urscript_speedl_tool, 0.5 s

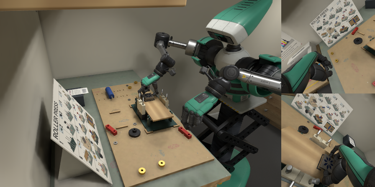R 46 523 932, -3 100 0, -95 -3 -32, 30, tips 15 16 110, 16 77 111, 6 45 62, -10 43 56, -22 42 51. L 186 432 563, 0 100 0, 94 0 35, 4, tips 15 -38 125, 24 -56 125, 6 -57 125, -10 -40 66, -21 -39 60. Base. Camera 1415, 0 47 88, 100 -1 0

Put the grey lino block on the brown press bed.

speedl(in_tool([0.002, -0.001, 0.001, 0.07, 0.06, 0.00]), a=5) # right
rq_move(215) # right
set_thumb([0.000, 0.000, 0.000]) # right
set_index([0.000, 0.000, 0.000]) # right
set_middle([0.000, 0.000, 0.000]) # right
set_ring([0.000, 0.000, 0.000]) # right
set_little([0.000, 0.000, 0.000]) # right
speedl(in_tool([0.000, 0.000, 0.000, 0.00, 0.00, 0.00]), a=5) # left
rq_move(245) # left
set_thumb([0.000, 0.000, 0.000]) # left
set_index([0.000, 0.000, 0.000]) # left
set_middle([0.000, 0.000, 0.000]) # left
set_ring([0.000, 0.000, 0.000]) # left
set_little([0.000, 0.000, 0.000]) # left
set_base([0.000, 0.000, 0.000])
